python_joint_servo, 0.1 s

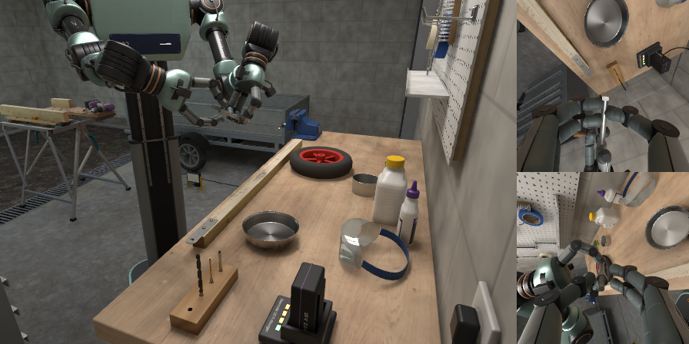R joints 57 -13 40 54 -90 93, 642 100 1222, -9 87 -48, 15 -46 -87, 19, tips 0 -19 145, 12 17 146, -12 17 147. L joints 33 2 94 28 -99 -158, 638 152 1186, 40 -43 -81, 91 28 30, 1, tips 0 11 129, 12 -7 130, -12 -7 130. Torso joints 918. Camera 1409 -112 1390, -86 35 -38, 38 93 0
right.servo_j([0.997, -0.231, 0.698, 0.940, -1.572, 1.621])
right.gripper.move(0.019)
right.move_thumb(0.000, -0.019, 0.145)
right.move_index(0.012, 0.017, 0.146)
right.move_middle(-0.012, 0.017, 0.147)
left.servo_j([0.574, 0.043, 1.634, 0.493, -1.733, -2.750])
left.gripper.move(0.001)
left.move_thumb(0.000, 0.011, 0.129)
left.move_index(0.012, -0.007, 0.130)
left.move_middle(-0.012, -0.007, 0.130)
torso.move(0.918)

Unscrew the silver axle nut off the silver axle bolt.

right.servo_j([0.989, -0.231, 0.716, 0.938, -1.575, 2.112])
right.gripper.move(0.020)
right.move_thumb(0.000, -0.018, 0.146)
right.move_index(0.012, 0.018, 0.146)
right.move_middle(-0.012, 0.018, 0.147)
left.servo_j([0.573, 0.043, 1.635, 0.493, -1.733, -2.750])
left.gripper.move(0.000)
left.move_thumb(0.000, -0.002, 0.120)
left.move_index(0.012, 0.005, 0.123)
left.move_middle(-0.012, 0.007, 0.120)
